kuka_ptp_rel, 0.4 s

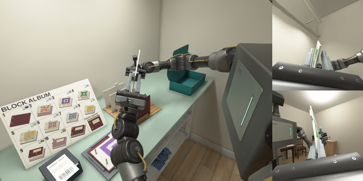R joints 62 47 -65 83 -10 77 -116, 533 -185 319, -31 91 29, 94 25 21, 4. L joints 34 13 -37 108 -18 22 37, 487 -49 372, 7 -79 61, -94 -25 -22, 24. Torso joints 766. Base. Camera 299 459 620, 30 -82 -50, -95 -32 -5

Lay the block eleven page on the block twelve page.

R: PTP_REL {A1 -0.03, A2 0.03, A3 0.03, A4 -0.01, A5 0.01, A6 0.05, A7 0.00}
R: GRIP(0.0)
L: PTP_REL {A1 0.08, A2 -0.10, A3 -0.03, A4 -0.08, A5 -0.02, A6 -0.08, A7 -0.03}
L: GRIP(0.3)
